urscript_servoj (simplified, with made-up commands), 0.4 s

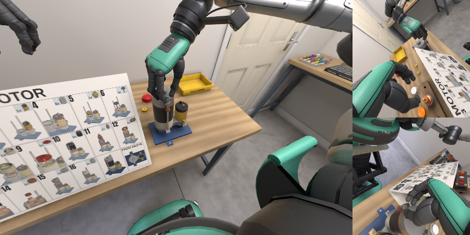R joints 135 57 -112 111 144 -74 -63, 382 -123 221, 0 -1 -100, -34 94 -1, 15, tips 15 32 124, 24 62 125, 6 61 125, -10 40 64, -22 40 57. L joints 103 43 -57 79 116 -100 -41, 495 163 327, 1 0 -100, -1 100 0, 36, tips 15 -21 124, 24 -73 125, 6 -72 125, -10 -40 66, -22 -39 59. Torso joints 233. Base. Camera 136 -33 422, 60 -30 -74, -39 -92 5
right: servoj([2.3559, 0.9880, -1.9540, 1.9299, 2.5145, -1.2981, -1.0982])
right: rq_move(216)
right: set_thumb([0.015, 0.032, 0.124])
right: set_index([0.024, 0.062, 0.125])
right: set_middle([0.006, 0.061, 0.125])
right: set_ring([-0.010, 0.040, 0.064])
right: set_little([-0.022, 0.040, 0.057])
left: servoj([1.8014, 0.7473, -0.9973, 1.3856, 2.0187, -1.7530, -0.7106])
left: rq_move(158)
left: set_thumb([0.015, -0.021, 0.124])
left: set_index([0.024, -0.073, 0.125])
left: set_middle([0.006, -0.072, 0.125])
left: set_ring([-0.010, -0.040, 0.066])
left: set_little([-0.022, -0.039, 0.059])
set_torso([0.233])
set_base([0.000, 0.000, 0.0000])

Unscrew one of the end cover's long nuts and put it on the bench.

right: servoj([2.6439, 1.1772, -2.1281, 2.2680, 2.0510, -0.9732, -0.0335])
right: rq_move(215)
right: set_index([0.024, 0.063, 0.125])
right: set_middle([0.007, 0.062, 0.125])
right: set_ring([-0.010, 0.041, 0.066])
right: set_little([-0.022, 0.040, 0.058])
left: servoj([1.8021, 0.7469, -0.9975, 1.3841, 2.0180, -1.7539, -0.7118])
left: rq_move(157)
left: set_index([0.024, -0.072, 0.125])
left: set_little([-0.021, -0.039, 0.060])
set_base([0.000, 0.000, -0.0002])
